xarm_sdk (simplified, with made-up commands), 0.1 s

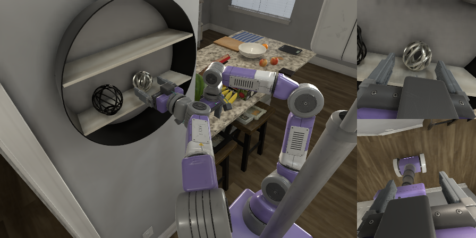R 384 -174 1376, 0 0 -100, 0 -100 0, 94. L 507 26 1582, 100 1 0, 1 -100 0, 89. Camera -29 392 2006, 54 -51 -67, -69 -72 -1
right.set_servo_cartesian([383.8, -173.7, 1375.7, -180.0, 0.0, 0.0])
right.set_gripper_position(850)
left.set_servo_cartesian([507.3, 26.0, 1582.3, -71.2, -89.9, -108.4])
left.set_gripper_position(805)

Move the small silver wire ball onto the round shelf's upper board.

right.set_servo_cartesian([384.0, -173.9, 1375.6, -180.0, 0.0, 0.0])
left.set_servo_cartesian([529.3, 27.1, 1582.3, -67.9, -89.8, -111.7])
